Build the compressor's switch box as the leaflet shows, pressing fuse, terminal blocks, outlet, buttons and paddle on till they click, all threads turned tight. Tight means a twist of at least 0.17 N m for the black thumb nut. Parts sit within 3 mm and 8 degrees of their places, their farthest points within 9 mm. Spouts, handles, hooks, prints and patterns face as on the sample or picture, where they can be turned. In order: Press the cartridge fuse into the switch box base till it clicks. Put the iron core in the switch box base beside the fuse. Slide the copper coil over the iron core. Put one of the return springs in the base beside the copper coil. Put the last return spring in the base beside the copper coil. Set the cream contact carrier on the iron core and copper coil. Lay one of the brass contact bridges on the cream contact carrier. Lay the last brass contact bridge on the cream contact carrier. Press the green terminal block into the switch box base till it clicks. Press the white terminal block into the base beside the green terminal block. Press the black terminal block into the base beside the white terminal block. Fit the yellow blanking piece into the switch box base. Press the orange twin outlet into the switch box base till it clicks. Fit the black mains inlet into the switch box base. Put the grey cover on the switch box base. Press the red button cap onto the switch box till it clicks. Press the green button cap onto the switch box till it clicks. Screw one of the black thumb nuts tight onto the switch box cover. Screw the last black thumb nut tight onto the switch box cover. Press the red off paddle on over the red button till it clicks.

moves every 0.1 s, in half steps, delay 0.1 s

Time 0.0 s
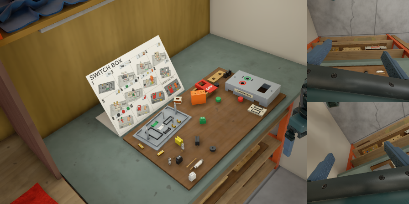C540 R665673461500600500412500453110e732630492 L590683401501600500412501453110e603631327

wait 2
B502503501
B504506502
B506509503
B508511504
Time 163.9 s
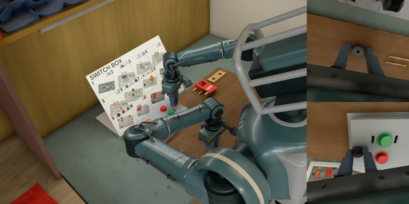C540 R497718504500600500442500418022e572655501 L531735447500600499427500432036e469670406

R500500500500616500500e499492499
R499500499500616500493
R499502499500616500504
R499502499500616500500
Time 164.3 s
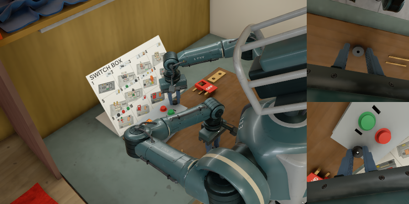C540 R498718504500600500400500504022e572654501 L531735447500600499427500432036e469670406

R499502499500618500500e497488497
R499502499500616500500
R499502499500616500500
R497502500500616500500
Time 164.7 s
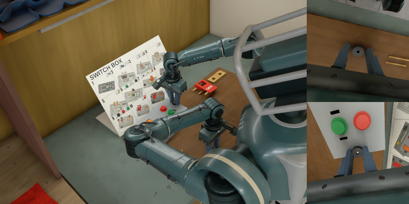C540 R498718504500600500432500573022e571652500 L531735447500600499427500432036e469670406

R497502500500616500500
R497502500500618500500
R497502500500618500500
R497502500500618500500
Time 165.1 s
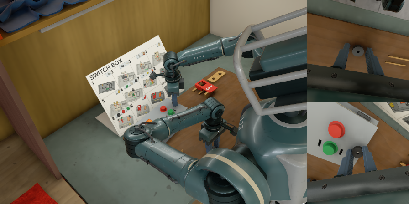C540 R498718504500600500514500599022e571651500 L531734447500600499427500432036e469670406

R497502500500618500500
R497502503500616500500e496486496
R497502503500616500500
R497502503500616500500
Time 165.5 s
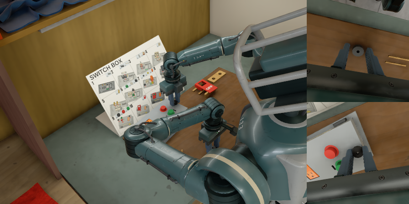C540 R498718504500600500586500552022e571649500 L531734447500600499427500432036e469670406

R499502501500618500500
R500502503500618500500
R500500500500494500500
hold
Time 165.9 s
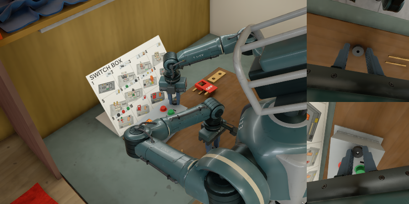C540 R497718504500600500595500467022e570647499 L530735447500600499427500431036e469670406

R500500500500476500500
hold
hold
R500500500500522500500
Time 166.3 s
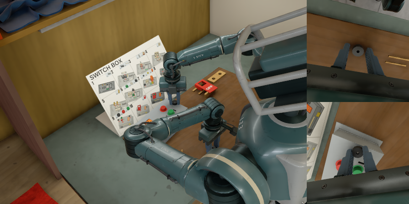C540 R497718504500600500600500491022e571648499 L531735447500600499427500432036e469670406

R500500500500542500500
R500500500500534500500
hold
hold
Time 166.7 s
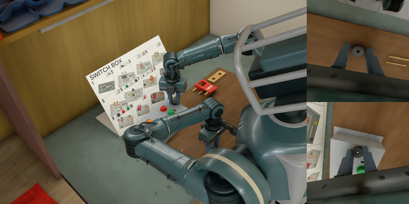C540 R497718504500600500596500472022e571648499 L531735447500600499427500432036e469670406

R500500500500504500540 L500500500500500500484
R500500500500504500540
R500500500500502500540
R500500500500500500534
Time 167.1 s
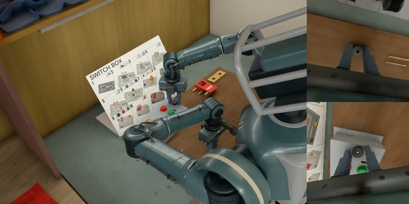C540 R497718504500600500596500471035e571648499 L531735447500600499427500432023e469670406

L500500500500500500495
hold
hold
hold
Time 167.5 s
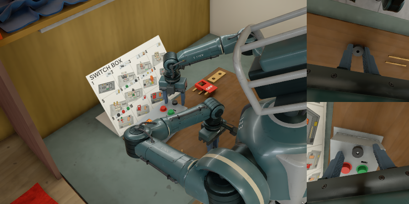C540 R497718504500600500596500471065e571648499 L531735447500600499427500432023e469670406

R501498501 L500498500
R509490511500494500500 L496480501500498500500
R520480525500484500500 L489460503500492500500
R534480542500474500500 L470448510500482500500
R546486556500466500500 L451444516500470500500
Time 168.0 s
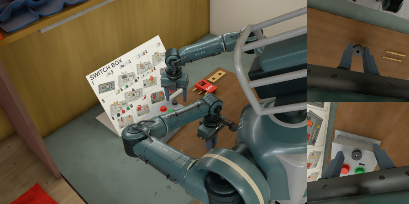C540 R501715508500600500598500479065e573647500 L529729447500600499430500428023e468668405

R550490563500460500500 L438448521500462500500
R553494566500458500500 L431456522500458500500
R555500567500458500500 L428466522499454501500
R553504569500458500500 L425472525499452501500
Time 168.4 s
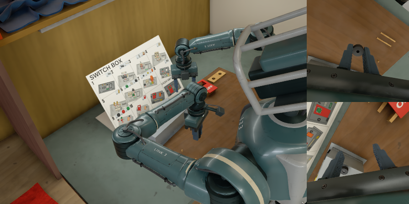C540 R512714522500600500600500509065e583647504 L515718452501600499454500411023e462662400

R552508567501458499500 L425476525500454500500e481482476
R553510566501460499500 L424480524500454500500e486484478
R555514564500460500500 L423484525500452500500e490486485
R549518562500460500500 L425488525500452500500
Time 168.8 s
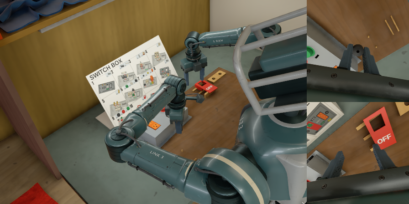C540 R524716537500600500592500539065e591650507 L498713457501600499489499401023e458659395

R540522553500466500500 L424490524501452501500
R533526541500474500500 L423494525501452501500
R522526527500484500500 L425496525500454500500
R511524514500490500500 L427500524499456501500
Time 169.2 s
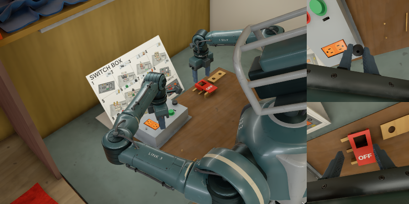C540 R533721547500600499580500559065e595653508 L481711463501600499526499403023e457658392

R503514506 L437504519500460503500
L448508516501466501500
L465512513501478501500
L480516509500488500500
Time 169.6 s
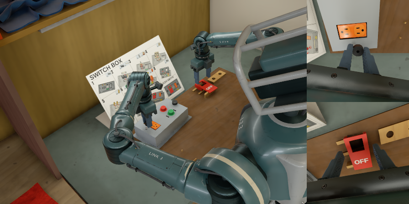C540 R534723548500600499579500562065e595655508 L467712467501600500553499415023e457659393

L492510503
hold
L500500500501500501500
L500500500
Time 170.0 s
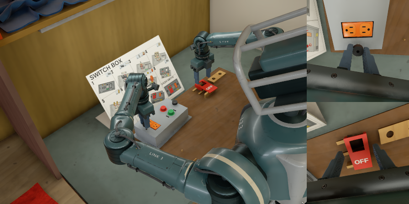C540 R534723548500600499579500562065e595655508 L466714468501600500555499417023e458660393

hold
L500500500500494500500
L500502500500468500500e499496501
L500504500500440500500
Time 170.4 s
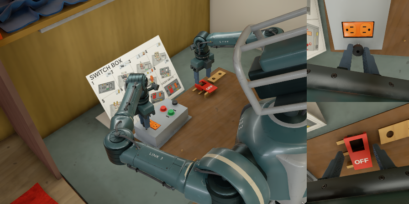C540 R534723548500600499579500562065e595655508 L466714468501600500560499420023e457660393

L501504499500430500500
L501506499500432500500
L500508500500458500500
L500512500500486500500
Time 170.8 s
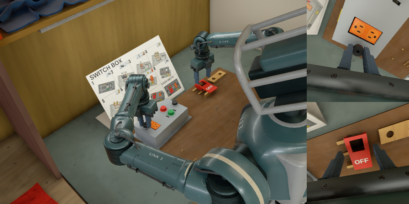C540 R534723548500600499579500562065e595655508 L466715468501600500590499457023e457660393

L500514500e500498503
Re499492499 L500516500
L500508500
L500506500500508500500
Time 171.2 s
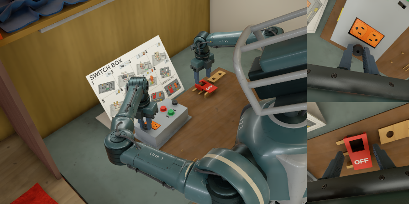C540 R534723548500600499579500562065e595655508 L467718468501600500592499460023e458660393

L500504500500550500500
L500504500500594500500
L500504500500614500500
L500504500500618500500e500502500
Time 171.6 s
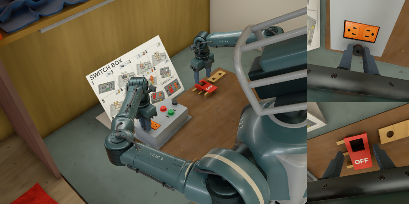C540 R534723548500600500579500562065e595654508 L467718468501600500563499422023e458661393

L500504500500618500500
R500500500 L500504500500620500500
L500504500500618500500e500498503
L500504500500618500500
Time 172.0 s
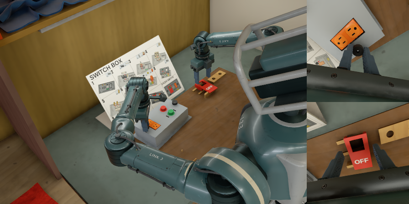C540 R534723548500600500579500562065e595654508 L467718468501600500479500402023e458662393

L500504500500618500500
L499504499500620500500
L499504499500618500500e500498503
L499504499500618500500
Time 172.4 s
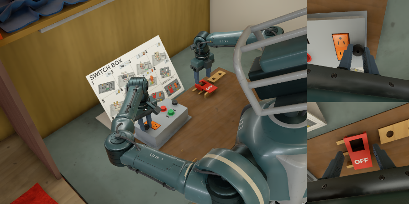C540 R534723548500600499579500562065e595654508 L467718468501600500406501466023e458661393

L499504499500616500500
L499504499500616500500
L499504499500618500500e500498503
L499504499500616500500
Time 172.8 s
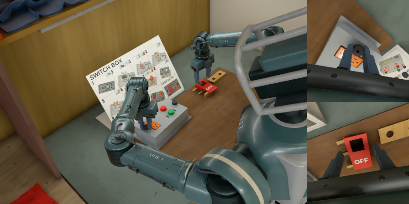C540 R534723548500600500579500562065e595654508 L467718468501600500410501543023e458662393

L499504499500616500500
L499504499500616500500
L499504499500618500500e500496503
L499504499500618500500
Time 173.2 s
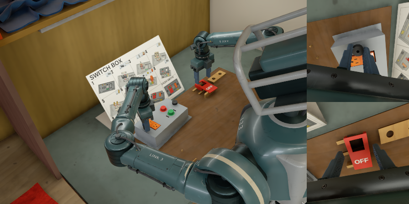C540 R534723548500600500579500562065e595654508 L467718468501600500476500597023e458662393

L499504499500616500500
L499504499500618500500
L499504499500618500500e500500500
L499504499500618500500
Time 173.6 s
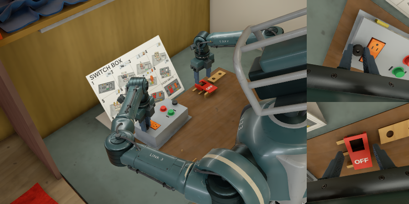C540 R534723548500600500579500562065e595654508 L467718468501600500561500579023e458662393

L499504499500616500500
L499502499500608500500
L500502500500566500500e500496503
L500502500500524500500
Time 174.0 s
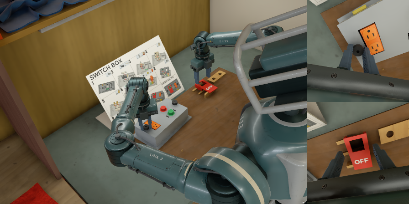C540 R534723548500600500579500562065e595654508 L467718468501600500599499510023e458662393

hold
hold
L500502500500450500510
L500502500500400500507
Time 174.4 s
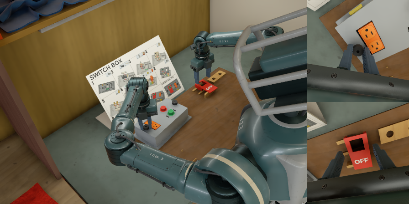C540 R534723548500600500579500562065e595654508 L467718468501600499598499520027e458661393

L500502500500382500500e500500500
L500500500500382500500
L500500500500382500500
L500500500500384500500e500496503
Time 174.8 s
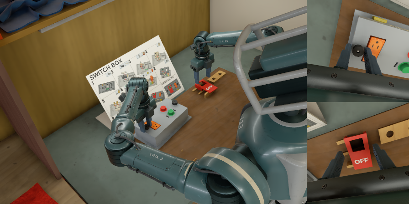C540 R534723548500600500579500562065e595654508 L467718468501600500546500589030e458662393

L500500500500382500500
L500498500500382500500
L500500500500384500500e500500500
L500500500500384500500
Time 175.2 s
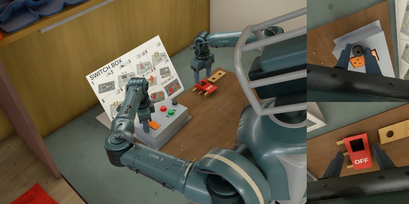C540 R534723548500600499579500562065e595654508 L467718468501600500459501591030e457662393

L500500500500382500500e500494503
L500500500500384500500
L500498500500382500500
L500500500500382500500
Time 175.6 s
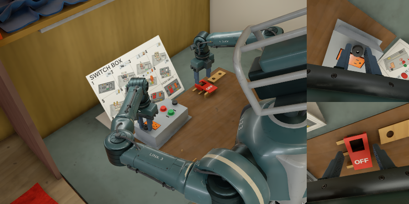C540 R534723548500600500579500562065e595654508 L467718468501600500407501536030e457661393

L500502500500382500500e500496500
L500500500500382500500
L500498500500382500500
L500500500500384500500
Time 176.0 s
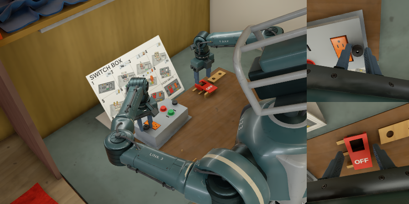C540 R534723548500600500579500562065e595654508 L467718468501600500414500449030e457661393

L500502500500384500500e500496500
L500500500500382500500
L500498500500384500500
L500500500501384499500
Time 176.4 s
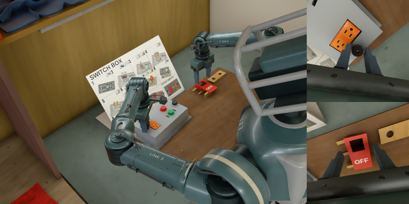C540 R534723548500600500579500562065e595654508 L467718468501600499485499401030e458661393

L500502500500382500500e500496500
L500500500500382500500
L501498501500384500500
L500500500500392500500
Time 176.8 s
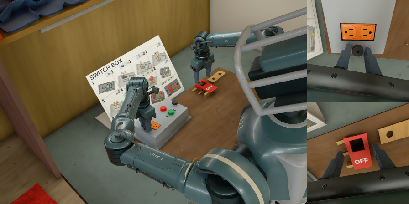C540 R534723548500600499579500562065e595654508 L467718468501600500568499426030e458661393

L500502500500432500500
L499502499500476500500
hold
hold
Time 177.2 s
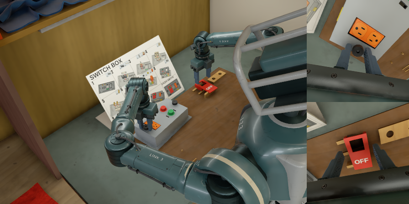C540 R534723548500600499579500562065e595654508 L466718467501600499592499460030e458662393

L501500501500550500487e500492497
L501500501500600500500
L500500500500618500500
L500500500500618500500
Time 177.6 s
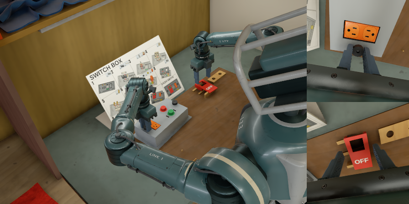C540 R534723548500600500579500562065e595654508 L466718468501600499563499422023e458661393

L500500500500618500500e500498500
L500500500500618500500
L501500499500618500490
L501500499500616500500e499496499
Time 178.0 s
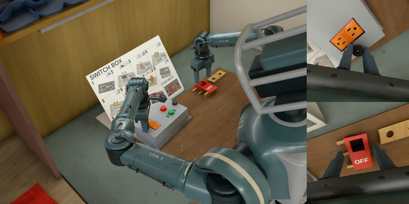C540 R534723548500600500579500562065e595653508 L466718468501600499479500402023e458661393

L501500499500618500500
L501500499500618500500
L501500499500618500500
L500500497500618500500e499496499
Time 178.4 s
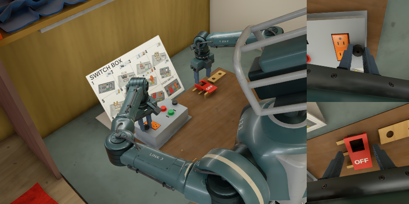C540 R534723548500600499579500562065e595654508 L466719468501600500410500456023e458662393

L500500497500618500500
L500500497500616500500
L500500497500616500500
L500500497500618500500e499494499
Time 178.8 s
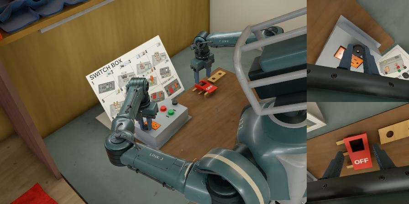C540 R534723548500600499579500562065e595654508 L467719468501600500410501543023e458662393

L499500499500616500500
L499500499500616500500
L499500499500618500500
L499500499500616500500
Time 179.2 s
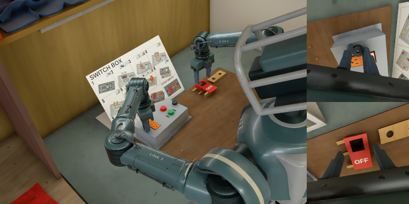C540 R534723548500600499579500562065e595654508 L467719468501600500476500597023e458662393

L499500499499618501500e500496497
L497500500499616501500
L497500500500618500500
L497500500500618500500e500496503
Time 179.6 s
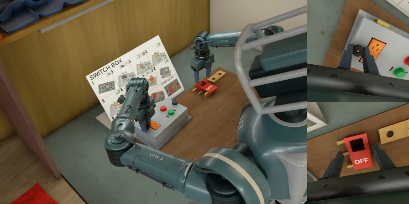C540 R534723548500600500579500562065e595654508 L467719468501600500561499580023e458662393

L497500500500618500500
L499500501500608500500
L499500501500568500500
hold
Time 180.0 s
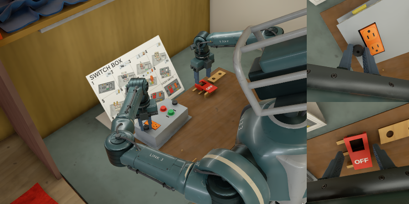C540 R534723548500600500579500562065e595654508 L467719467501600500600499507023e458662393

hold
L499500501500500500500
hold
L499500501500492500510
L499500501500450500507e500492500
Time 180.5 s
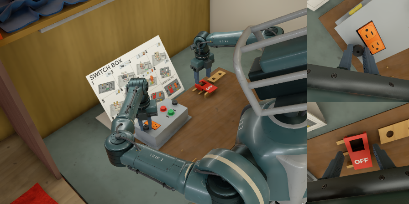C540 R534723548500600500579500562065e595654508 L467719467501600500600499505023e458662393

L500500500500404500500
L501500499500386500500
L501500499500384500500
L501500501500382500500e501498504
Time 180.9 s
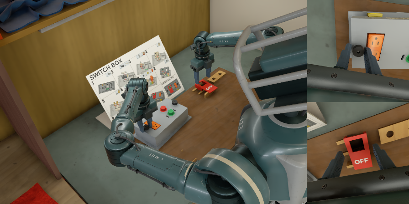C540 R534723548500600499579500562065e595654508 L466719467501600500573499569030e457662393

L501500501500382500500
L500500500500382500500
L499500499500382500500e500500503
L500500500500382500500
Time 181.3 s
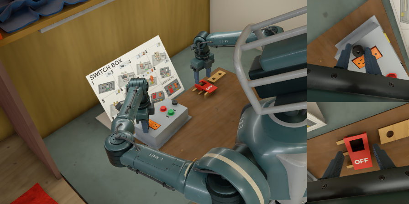C540 R534723548500600499579500562065e595654508 L467719468501600500492500600030e457662393

L501498501500382500500e501496504
L500500500500384500500
L500500500500384500500
L500500500499384499500e501500501
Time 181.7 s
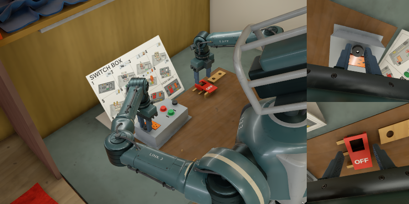C540 R534723548500600499579500562065e595654508 L466719468501600500417500556030e458661393

L500498500500382500500
L500500500500382500500e500496503
L500502500500384500500
L500498500500382500500
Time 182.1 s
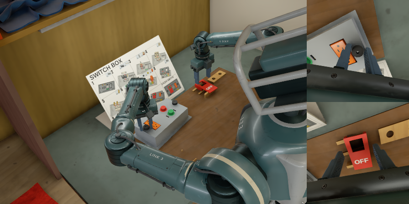C540 R534723548500600500579500562065e595654508 L467719468501600499404501470030e458661393

L500498500500384500500e500496500
L500500500500382500500
L500500500500382500500
L500502500500384500500e500502500
